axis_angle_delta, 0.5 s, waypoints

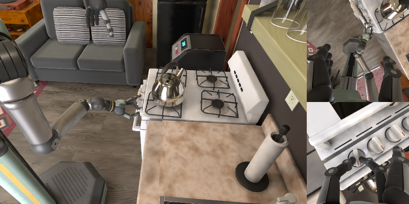R 544 -206 809, 78 -40 -48, 62 62 48, 6, tips 0 -14 144, 23 88 140, 0 9 146, -23 89 140. L 480 -75 1278, 0 0 -100, 0 -100 0, 126, tips 0 76 145, 23 -74 147, 0 -74 147, -23 -74 147. Camera 51 -863 1640, 50 53 -68, 73 -68 0

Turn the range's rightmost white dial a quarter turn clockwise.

right position: 0.0 -0.5 -0.1; rotation: 0.69 -0.72 0.04 21.0; gripper: 0.0; thumb: 0.0 2.6 -1.4; index: 0.0 -0.3 0.2; middle: 0.0 -3.7 -2.5; ring: 0.0 -0.6 0.4
left position: 0.0 0.0 0.0; rotation: 0.90 -0.16 -0.41 0.1
